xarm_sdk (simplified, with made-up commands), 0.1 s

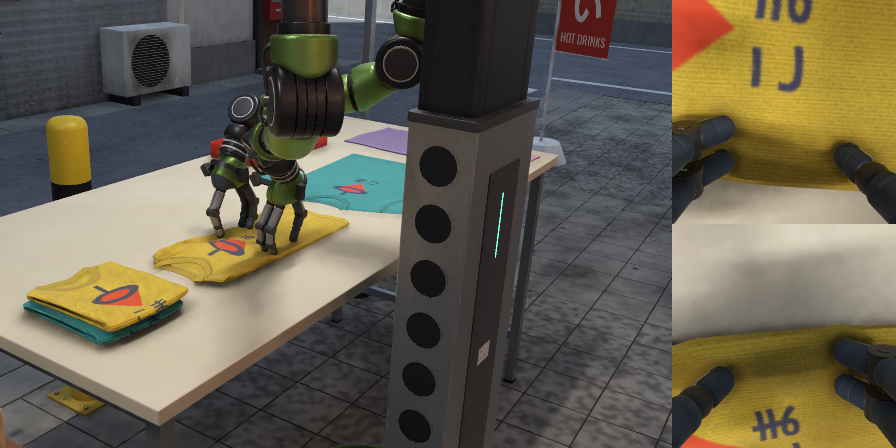R 407 -12 21, -8 1 -100, -2 -100 -1, 60, tips 0 -39 145, 12 38 146, -12 38 147. L 277 -10 22, 8 0 -100, -1 -100 0, 60, tips 0 39 145, 12 -38 146, -12 -38 147. Base. Camera -601 1137 603, 51 -78 -35, -83 -56 4
right.set_servo_cartesian([407.3, -12.4, 20.6, -179.6, 4.4, -0.9])
right.set_gripper_position(405)
right.move_thumb(0.0, -39.2, 145.3)
right.move_index(11.5, 38.0, 146.4)
right.move_middle(-11.5, 38.1, 146.6)
left.set_servo_cartesian([276.7, -10.2, 22.3, -179.8, -4.5, -0.6])
left.set_gripper_position(406)
left.move_thumb(0.0, 39.4, 145.4)
left.move_index(11.5, -37.7, 146.4)
left.move_middle(-11.5, -38.1, 146.6)
base.move(0.0, 0.0, 0.0)

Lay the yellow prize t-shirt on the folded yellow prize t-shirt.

right.set_servo_cartesian([407.3, -12.6, 17.2, -179.6, 4.4, -0.9])
right.set_gripper_position(409)
right.move_thumb(0.0, -39.9, 145.3)
right.move_index(11.5, 37.9, 146.4)
right.move_middle(-11.5, 38.8, 146.6)
left.set_servo_cartesian([277.5, -10.1, 17.9, -179.8, -4.6, -0.6])
left.set_gripper_position(408)
left.move_thumb(0.0, 39.9, 145.4)
left.move_index(11.5, -38.0, 146.4)
left.move_middle(-11.5, -37.9, 146.6)
